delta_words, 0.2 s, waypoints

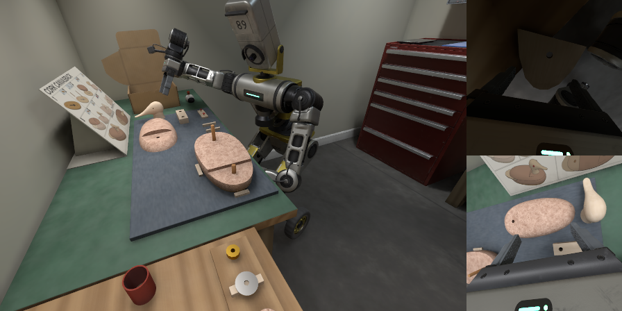R -299 231 881, -38 86 -33, -42 16 89, 99. L -72 730 769, 0 100 0, 58 0 81, 110. Base. Camera 1197, -3 54 84, 100 6 0

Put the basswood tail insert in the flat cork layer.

R right 0 L away 1
